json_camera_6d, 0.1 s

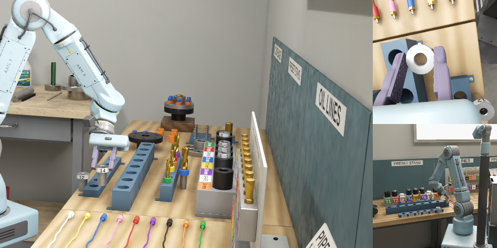R -242 110 1667, -9 87 -48, -100 -7 6, 35. Base. Camera 563, 6 -98 -20
{"arm": {"position": [-0.242, 0.110, 1.667], "rotation": [-0.019, -0.481, -0.877, -0.996, -0.070, 0.060], "gripper": 0.035}, "base": [0.000, 0.000, 0.000]}

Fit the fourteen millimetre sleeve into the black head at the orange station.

{"arm": {"position": [-0.206, 0.072, 1.657], "rotation": [-0.018, -0.482, -0.876, -0.996, -0.071, 0.060], "gripper": 0.000}, "base": [0.000, 0.000, 0.000]}
